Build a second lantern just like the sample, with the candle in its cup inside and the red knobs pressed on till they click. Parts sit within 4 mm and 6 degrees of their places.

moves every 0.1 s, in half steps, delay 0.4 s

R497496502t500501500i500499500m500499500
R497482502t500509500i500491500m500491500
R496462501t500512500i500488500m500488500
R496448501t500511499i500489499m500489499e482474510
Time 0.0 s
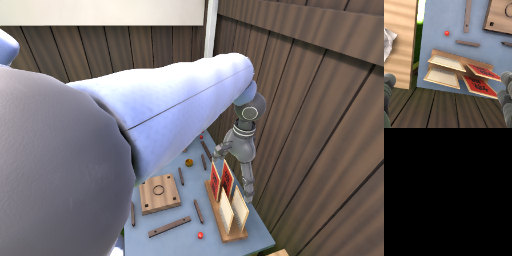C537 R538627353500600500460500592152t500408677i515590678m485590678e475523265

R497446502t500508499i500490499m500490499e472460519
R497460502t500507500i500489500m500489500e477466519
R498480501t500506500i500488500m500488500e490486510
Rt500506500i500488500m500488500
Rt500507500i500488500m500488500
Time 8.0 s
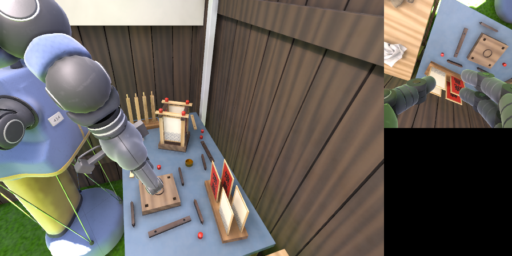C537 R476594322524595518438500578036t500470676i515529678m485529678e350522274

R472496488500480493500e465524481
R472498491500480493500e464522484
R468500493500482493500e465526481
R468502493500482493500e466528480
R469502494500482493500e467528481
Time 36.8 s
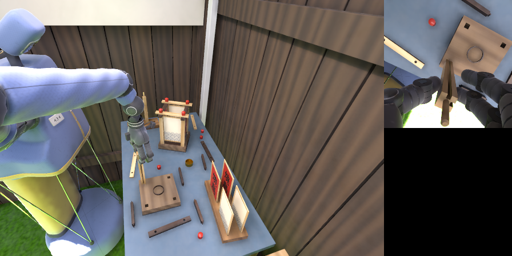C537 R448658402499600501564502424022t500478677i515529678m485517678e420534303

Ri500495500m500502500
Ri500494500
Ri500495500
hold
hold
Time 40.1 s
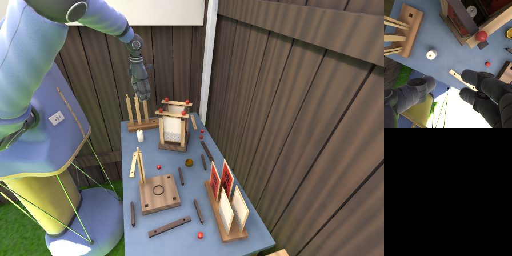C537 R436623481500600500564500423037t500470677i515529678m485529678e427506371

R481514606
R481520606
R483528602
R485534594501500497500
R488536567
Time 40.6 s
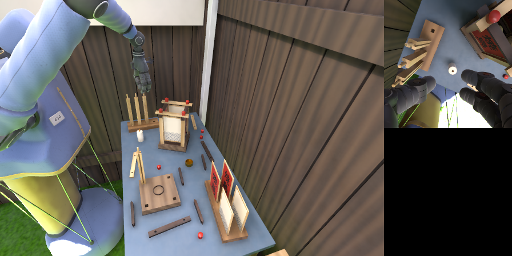C537 R432626510499600499564500423037t500470677i515529678m485529678e428508400

R491534540
R496520515
hold
hold
hold
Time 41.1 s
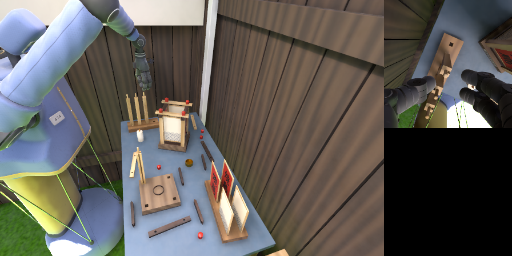C537 R428634534500600498564499423037t500470677i515529678m485529678e426515426

hold
hold
R499500498
hold
hold
hold
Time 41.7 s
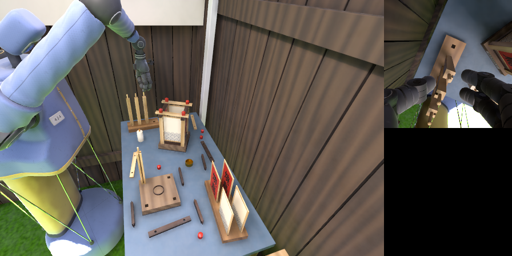C537 R428636535500600499564499423037t500470677i515529678m485529678e427516428

R499516498
R501536494502500499500
R502558496
R501568497
R497570499
R496562501
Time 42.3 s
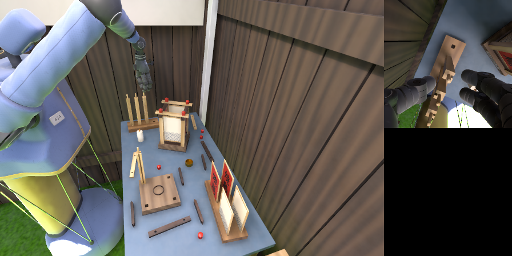C537 R428638534500600499564499423037t500470677i515529678m485529678e428517428

R497546499
R497528499
R497512499
hold
hold
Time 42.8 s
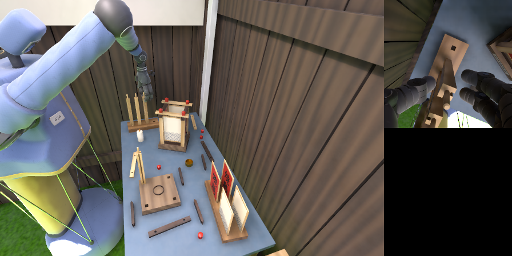C537 R429655534500600500564500423037t500470677i515529678m485529678e435527431

hold
Rt500510499m500487500
hold
Rm500487500
Rt500503500
Rt500502500m500495499
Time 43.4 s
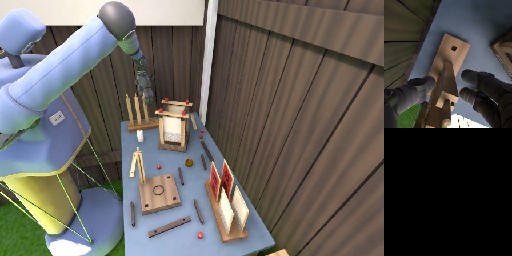C537 R428660534500600500564500423037t500470677i515529678m485529678e436529432

Rt500504500m500493498
Rt500505500m500491497
Rt500506499m500489496
Rt500507498m500488495
Rt500508497m500487494
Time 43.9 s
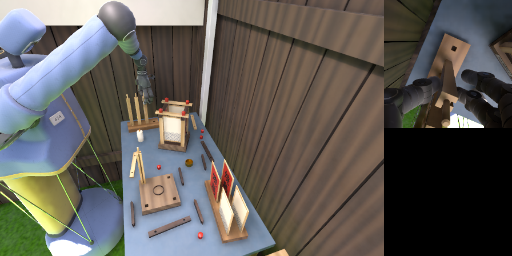C537 R428660534500600500564500423022t500478677i515529678m485517679e436529432

hold
hold
R497480499
R497462499e489478491
R497446499e482470488
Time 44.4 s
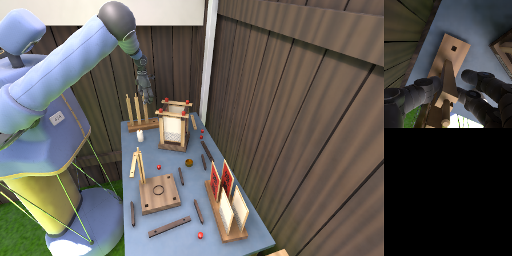C537 R428660534500600500564500423020t500479677i515529678m485516678e436529432

R497436499e480468485
R499418496e475460478
R503400493t500500499m500498500e468452471
R504392488m500497500e466448465
R507392478t500502498m500495500e467450462
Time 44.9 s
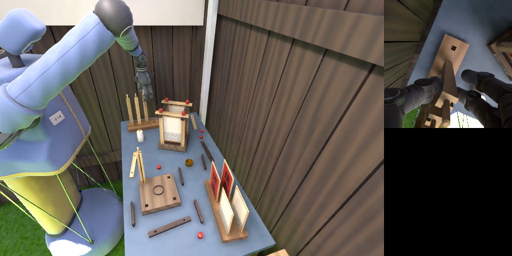C537 R428653534501600500564500423020t500480677i515529678m485516678e434525430

R511394470t500504498m500493498e465450456
R512400465t500506498m500492497e464452455
R515402455498502501500t500507498m500491495e465454449
R519406447e467456445
R524414440e467460442
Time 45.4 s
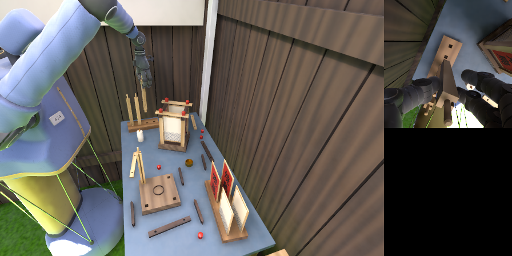C537 R430627531501600501564500423022t500478677i515529678m485516679e425511422

R526420433t500502501m500498500e468462440
R529428426m500497500e468466437
R531434422t500503501m500495499e470470436
R532442417498502501500t500504500m500492498e472476435
R534452413t500505498m500490497
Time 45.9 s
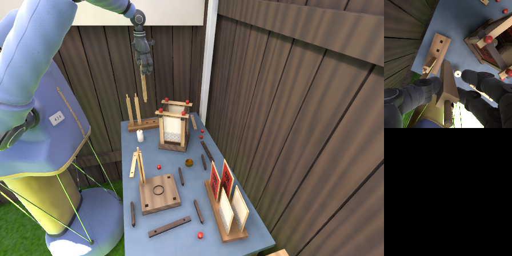C537 R435601518500600501564500423021t500479676i515529678m485516678e416499406

R536462409t500506496m500489495
R537470406
R539478405
R539486405497502499500t500502499m500499499
R539496405t500503500m500498500
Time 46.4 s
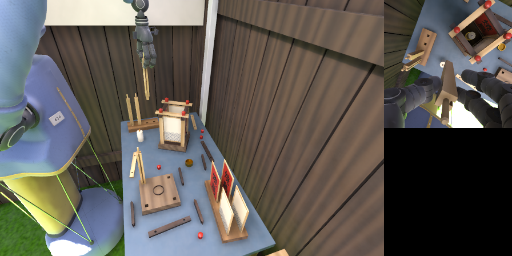C537 R444585495500600501563501422021t500479678i515529678m485516679e408491387

R539506405t500505499m500497499
R539516405m500494499
R537522406499502498500t500506499m500492498
R536532409m500490497e500514437
R536540412
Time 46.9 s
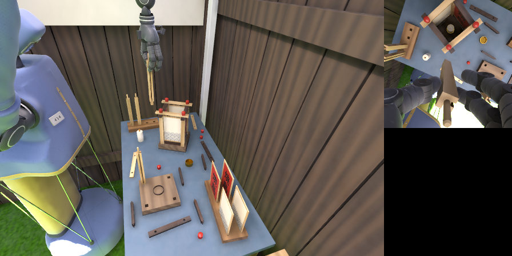C537 R455580469499600501562501422022t500479677i515529678m485517679e404490367

R532548417
R531558422
R529568426497502499500
R528574432
R522580441
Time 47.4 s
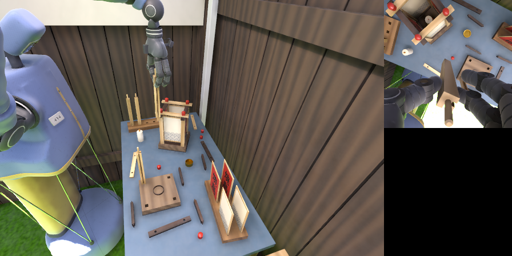C537 R466588442500600501561501421020t500480677i515529678m485517679e404493348

R519586447e526542453
R516592457e530544459
R512594465e534546464
R511598473e537550469
R507602478e541552474
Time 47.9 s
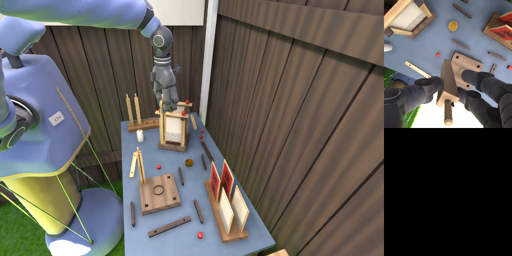C537 R475608422499600500561501421020t500480678i515529678m485517679e410503333

R504594488e541548481
R500584493e537544487
R497562499e528536491
R497540502e520524494
R497516502
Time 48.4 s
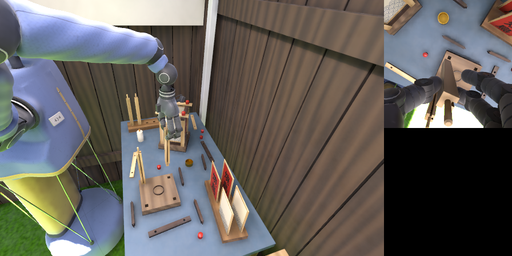C537 R479635413499600500561500421020t500480678i515529678m485517679e419516325

hold
hold
hold
hold
hold
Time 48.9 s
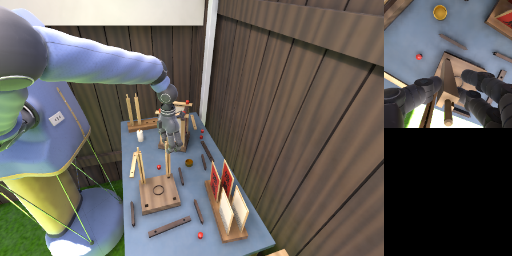C537 R479651411500600500561500421020t500480678i515529678m485517679e426523324

R498498504
hold
R498496504
hold
hold
R498498501499498498500
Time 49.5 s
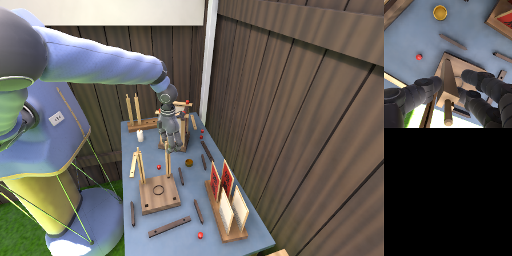C537 R479651412500600500561500421020t500480678i515529678m485517679e426523324

R497500502499496498500
R497502502498494497500
R497502502498494497500
R497500502499496498500
R498498501499498498500
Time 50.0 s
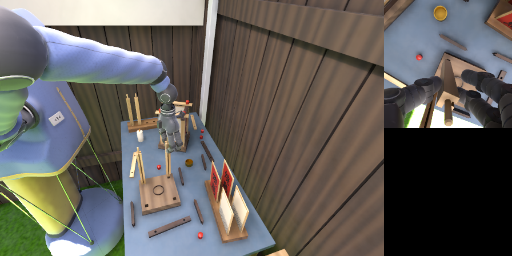C537 R479650412500600500561500421020t500480678i515529678m485517679e426523324

hold
hold
hold
R498498501500498500500
R498500501
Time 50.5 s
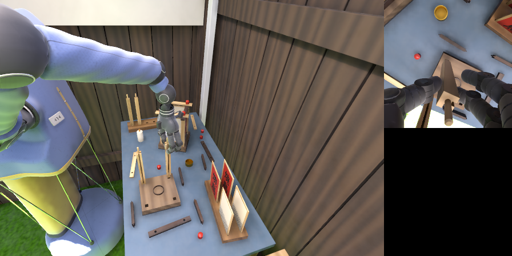C537 R479651412502600499565498424020t500480678i515529678m485517679e426522325

R498502501
R498504501
R498504501
R498504501
R497496502t500500499m500497499
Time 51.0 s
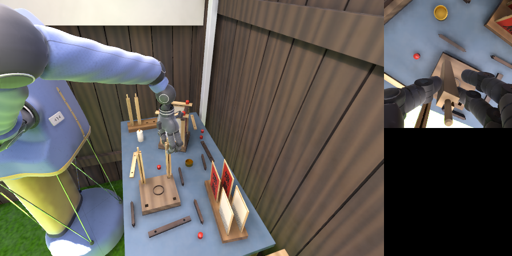C537 R479652412502600499565497424020t500480678i515529678m485517679e426522325

Rt500500498m500496498
R499498503t500501497m500494497
Rt500503497m500493496
Rt500506497m500492496
Rt500508498
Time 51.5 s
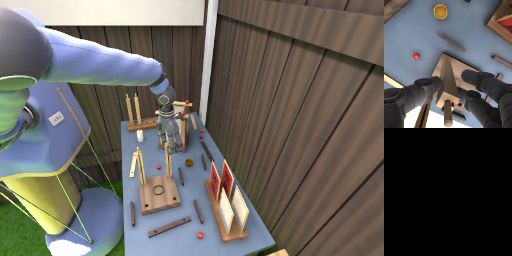C537 R479653411502600499565498424021t500479678i515529678m485516679e427523325

hold
R497492502
R497488502
R498490501
R498494501
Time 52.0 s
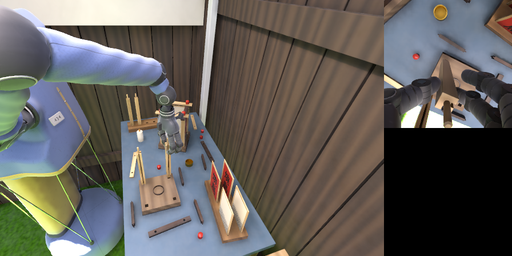C537 R479653411502600499565498424021t500478675i515529678m485515677e427523325

hold
hold
hold
R496500505497500499500
R496502505496500501500
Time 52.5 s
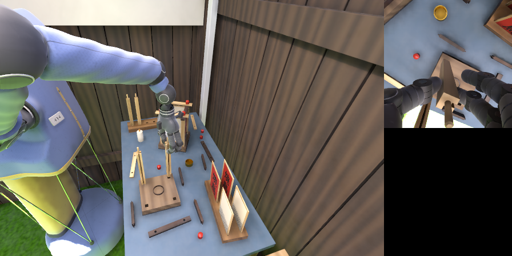C537 R479651411502600499565498424021t500479676i515529678m485516678e426523325

R496502505496500501500
R497502502
R497502502
R498504501
R498506501
R498506501
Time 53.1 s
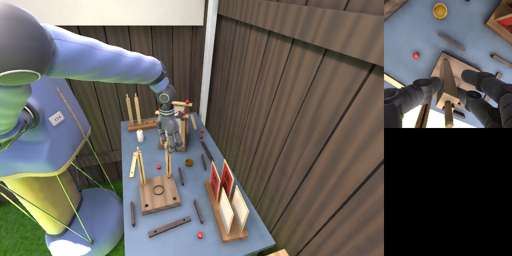C537 R479652412502600496565496424021t500479676i515529678m485516678e427522327

R497506502
R498506504
R498508504
R498508501
R498508501
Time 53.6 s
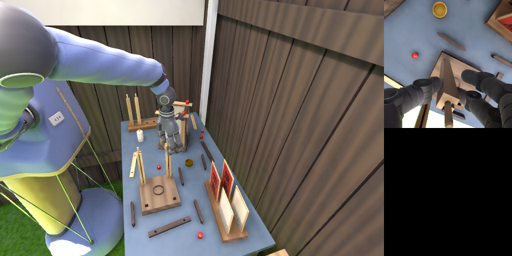C537 R479654412502600496565496424020t500479676i515529678m485516678e428523327

R497508502
R497508502
R497506502
R497504502
hold
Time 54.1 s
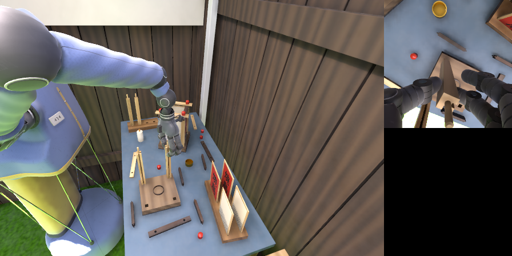C537 R479657412502600496565496424020t500479676i515529678m485516678e429525327

hold
hold
Rt500500501m500499500
Rt500500501m500499500
Rt500499500i500501500m500501500
Rt500498499i500503500m500502499
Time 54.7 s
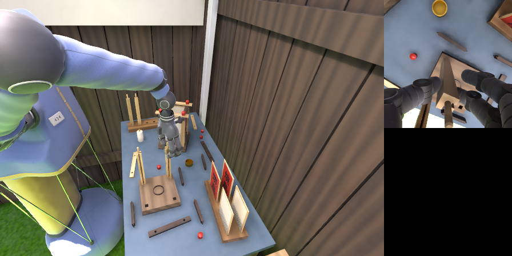C537 R479659412502600496565496424020t500479676i515529678m485516678e430526327

Rt500497499i500505500m500503499
Rt500494500m500507500
Ri500501500m500509500
Rt500496500i500497500
Rt500498500i500495500m500505500
hold
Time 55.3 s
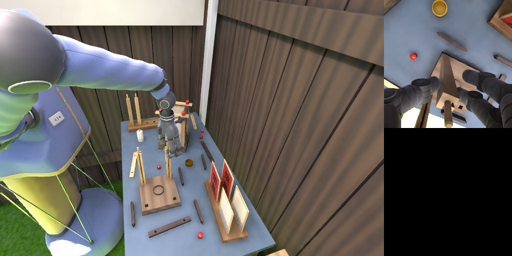C537 R479659412502600496565496424026t500477676i515532678m485518677e430526327

Ri500497500
hold
hold
R499478503
R499454503
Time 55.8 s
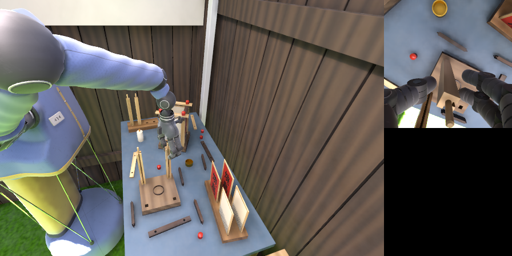C537 R479659412502600496565496424035t500471676i515530678m485528678e430526327

R497426502e468466496
R496408501e457456498
R494400499500504500500e456458496
R491412494501512502500e462468490
R484448484499522503500e475488481
R478484476499532503500e487508470
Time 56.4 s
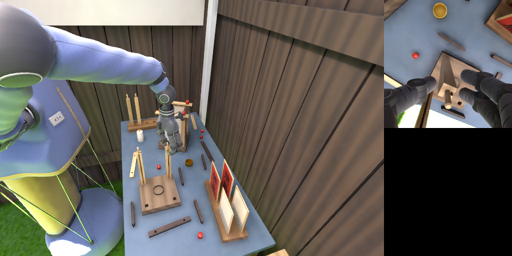C537 R479650412502600496565496424034t500471676i515528678m485528678e426521327

R477508470501536504500e494518463
R475514471502536503500e494522460
R473518472502536503500e495526457
R473520472502536503500e495528457
R473524472502536503500e495530455
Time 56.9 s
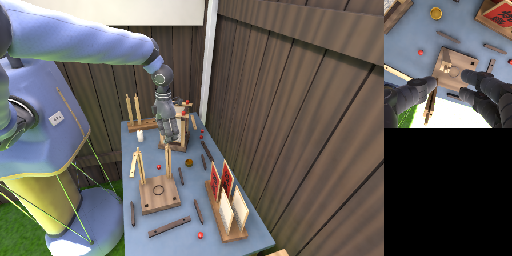C537 R476633408501600497553497415034t500471676i515528678m485528678e416515322

R473526472502536503500e492530454
R474526469501536502500
R474526469503536501500
R473528472504536502500
R475532471504536502500
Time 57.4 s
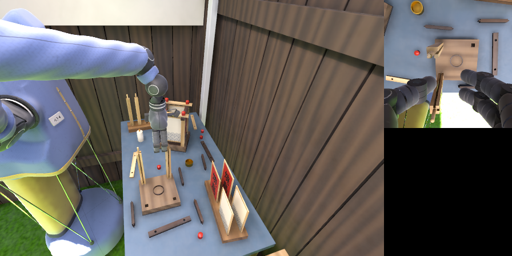C537 R469639400497600500521500402034t500471676i515528678m485528678e414521311

R475532471503536501500
R473532472503536501500
R472534471503536501500e479534456
R472536471503536501500
R473536472503536501500
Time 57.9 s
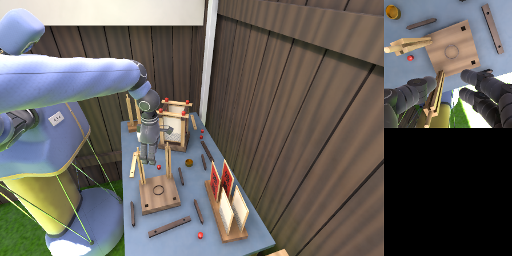C537 R463647391496600504486504401034t500471676i515528678m485528678e411530298

R474538469503534501500
R474540469503534501500
R472540471502536499500e483574444
R473542472502536499500
R473546472502536499500
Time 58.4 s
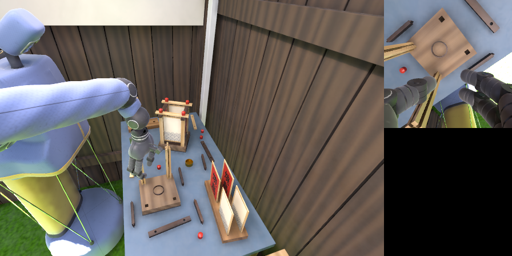C537 R456657383498600508453506412034t500471676i515528678m485528678e405540285

R473546472503536498500
R472550471503536498500
R472554471502536499500
R473560472502536499500
R475570474502534499500
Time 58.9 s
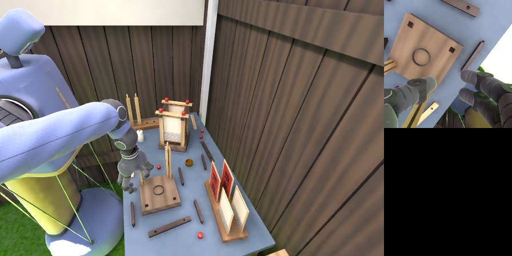C537 R450669374502599511427509433034t500471676i515528678m485528678e400555272

R477576474501530497500
R484568484501520497500e487568475
R491550494e495564482
R496524501499502498500e496540488
R497506502e495516493
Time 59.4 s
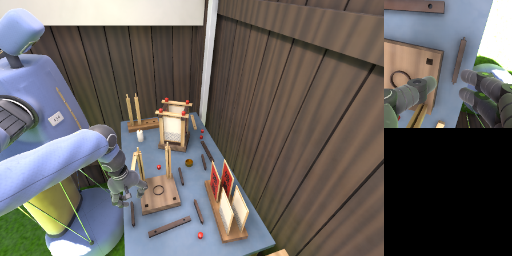C537 R443686366507599512408511462034t500471676i515528678m485528678e393571262

hold
hold
R498506501t500503500i500496500m500497500
R500514500t500504500i500495500m500496500
R499516503t500504500i500495500
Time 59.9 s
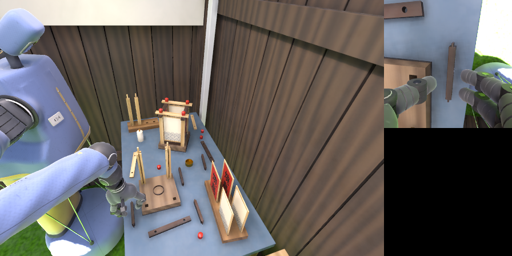C537 R441698363509599512405512470034t500471676i515528678m485528678e393582259

R499514503500502500500t500504500i500495500m500496500
R497516502t500504500m500496500
R497516502t500500501i500499500m500501500e494526492
R498516501t500503499i500497499m500498499e493532490
R498514501t500501500i500499500m500498500e495530493
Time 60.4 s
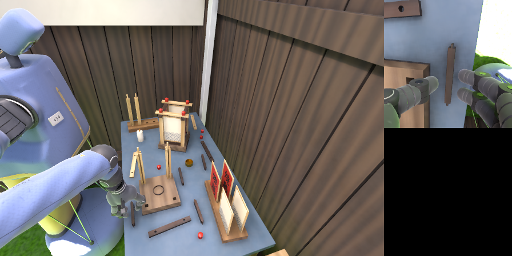C537 R441701363509599512405512470027t500474676i515524678m485525678e394583259

R498508501t500503499i500498499m500498500
R499502503500500500500t500505498i500496499m500497499
Rt500509497i500493498m500494498
Rt500499501i500501501m500501501
Rt500499502i500499501m500500501
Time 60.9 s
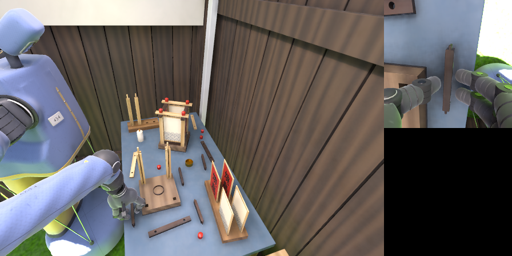C537 R441706363509599512405512471020t500478676i515520678m485522677e395588259

Rt500495502i500503501m500499501
Rt500497501m500497501
Rm500496500
Rm500496500
Rm500495500
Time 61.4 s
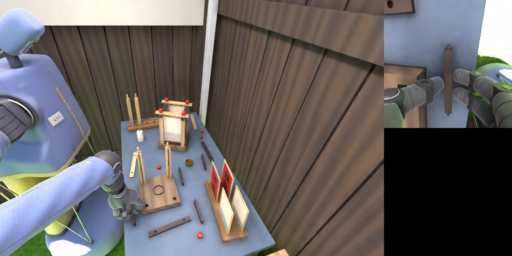C537 R441706363509599512405512471014t500481676i515517678m485520677e395589259

Rm500496500
Rm500496500
Rm500495500
Rm500495500
Rm500495500
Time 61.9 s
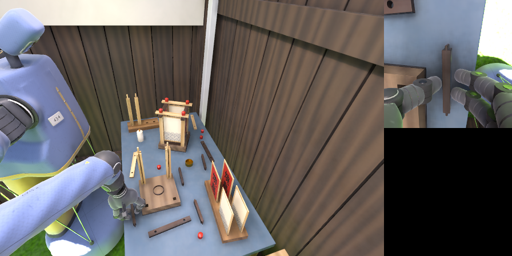C537 R441706363509599512405512471015t500479677i515519678m485515678e395589259

Rt500504499i500498500m500499499
Rt500509497i500495499m500497498
Rt500511496i500493498m500495497
Rt500508497m500494497
Rt500508498i500494498m500492497
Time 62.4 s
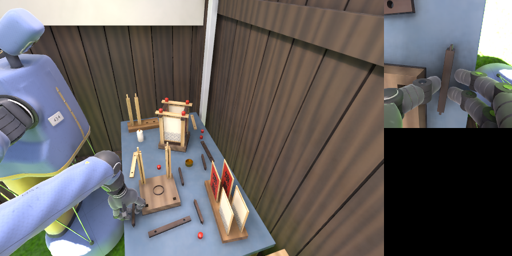C537 R441706363509599512405512471013t500478677i515519678m485509679e395589259

hold
hold
Rt500508497i500494498
R498492501
R498474501
